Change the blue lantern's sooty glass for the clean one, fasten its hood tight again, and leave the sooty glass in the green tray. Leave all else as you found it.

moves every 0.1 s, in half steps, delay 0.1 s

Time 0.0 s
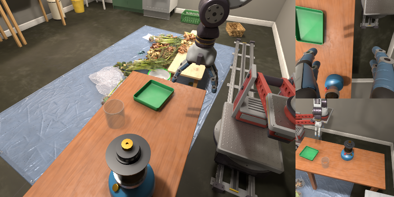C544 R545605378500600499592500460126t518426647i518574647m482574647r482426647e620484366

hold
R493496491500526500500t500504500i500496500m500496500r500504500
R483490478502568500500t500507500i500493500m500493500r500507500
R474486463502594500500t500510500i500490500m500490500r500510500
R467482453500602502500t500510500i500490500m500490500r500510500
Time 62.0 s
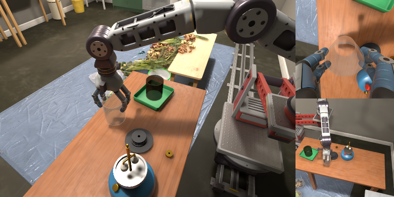C544 R469620365499600500597501477074t519455647i518544646m482544646r482456646e562537363

R521416439500492498500
R521416439500492498500
R521418435500490500500
R521418435498490500500
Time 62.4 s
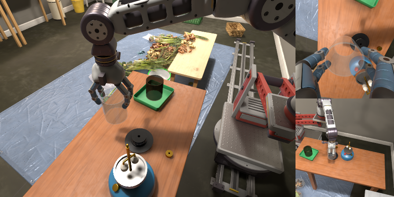C544 R473602352500600501599500483074t519455647i518544646m482544646r482456646e567527356

R521420435498490500500
R523420435500492500500
R524422431500492500500
R522426429500490498500
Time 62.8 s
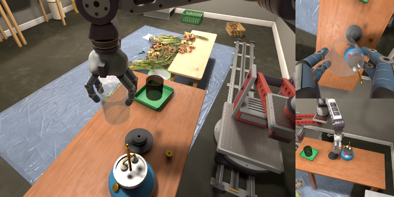C544 R478585337499600500599501490074t519455647i518544646m482544646r482456646e573520350

R524430427500490498500
R526436425500492500500
R525448423500492500500
R524466425500490498500
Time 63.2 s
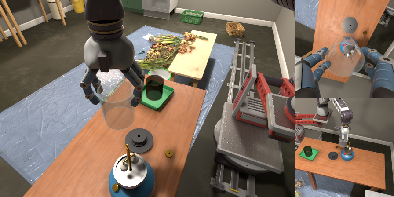C544 R484572321500600500600500496074t519455647i518544646m482544646r482456646e576518342

R522484429500490500500
R521498435500492500500
R516510450498492500500
R512518466498490498500
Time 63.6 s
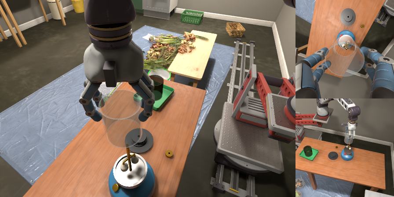C544 R488570309500600500600500502074t519455647i518544646m482544646r482456646e578517337

R506512483
R501506494500498500500
R500500500
hold
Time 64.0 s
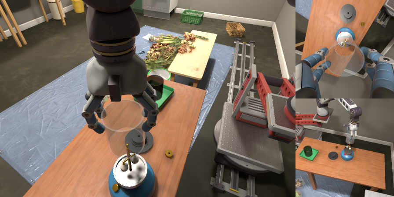C544 R489573306500600500600500506074t519455647i518544646m482544646r482456646e579517335

R500502500
R500526500
R500552500
R500576498
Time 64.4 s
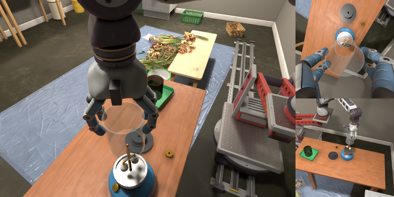C544 R489577306500600500600500506074t519455647i518544646m482544646r482456646e579516335

R500586498
R500586500
R500578500
R500568500
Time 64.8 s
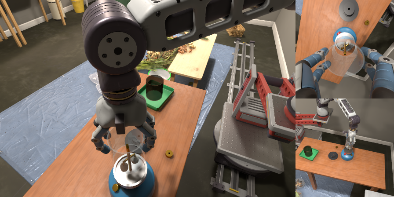C544 R489596306500600500600500506074t519455647i518544646m482544646r482456646e578518335

R500560500
R500548500
R500536500
R500518500
